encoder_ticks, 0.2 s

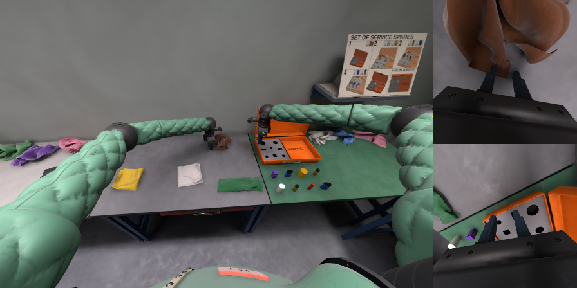R joints 85 52 -105 95 84 -71 -31, 806 -346 942, 0 0 -100, 97 -26 0, 35. L joints 74 12 -102 63 82 -69 -24, 902 -31 814, 0 0 -100, -98 -21 0, 35. Torso joints 818. Base. Head -5 44. Camera 149 -12 1580, 71 -6 -70, -9 -100 0
3010,2639,855,3128,3006,1244,1701,35,2888,2190,892,2762,2976,1263,1774,35,818,0,0,2048,1991,2548

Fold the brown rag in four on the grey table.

3010,2639,855,3127,3007,1244,1700,35,2886,2186,893,2752,2981,1259,1766,28,817,0,0,2048,1989,2549
